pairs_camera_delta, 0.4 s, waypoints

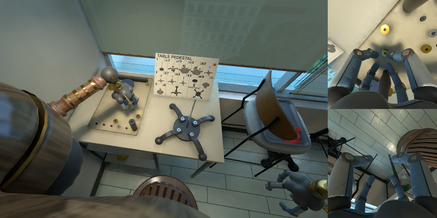R 559 394 660, 0 55 84, -95 -26 17, 80, tips 0 -50 179, 50 0 179, 0 50 179, -50 0 179. L -228 -40 938, 14 45 88, -14 89 -44, 36, tips 0 28 179, 28 0 178, 0 -28 178, -27 0 179. Base. Camera 1702, 0 -55 -84

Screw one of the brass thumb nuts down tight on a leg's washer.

R: position x=+0 y=+0 z=+0 rotation rx=+0.1 ry=+0.0 rz=+0.0 grip=-1 thumb thumb_x=+0 thumb_y=+0 thumb_z=+0 index index_x=+0 index_y=+0 index_z=+0 middle middle_x=+0 middle_y=+0 middle_z=+0 ring ring_x=+0 ring_y=+0 ring_z=+0 | L: position x=-1 y=+8 z=+14 rotation rx=+0.0 ry=-0.3 rz=-0.4 grip=+2 thumb thumb_x=+0 thumb_y=+1 thumb_z=+0 index index_x=+1 index_y=+0 index_z=+0 middle middle_x=+0 middle_y=-1 middle_z=+0 ring ring_x=-1 ring_y=+0 ring_z=+0 | base forward=+0 left=+0 turn_left=+0.0
